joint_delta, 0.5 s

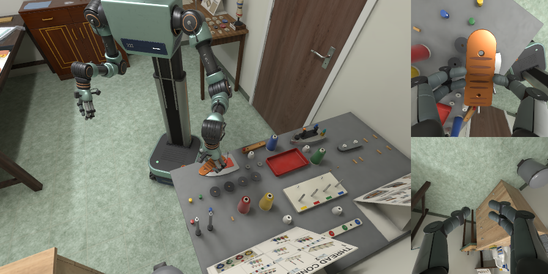R joints -15 8 138 0 -100 -64, 390 -277 189, 39 -11 -91, 36 93 5, 32, tips 0 -25 145, 12 24 147, -12 24 147. L joints 20 30 85 29 -105 57, 507 428 147, 0 0 -100, -50 -87 0, 42, tips 0 30 131, 12 -28 130, -12 -30 131. Torso joints 824. Base. Camera 1011 532 942, -63 -16 -76, -24 97 0

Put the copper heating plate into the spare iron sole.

R500501500501500501501t500500500i500500500m500500500 L481566483565529248485t500482490i500512496m500516494 B500500500
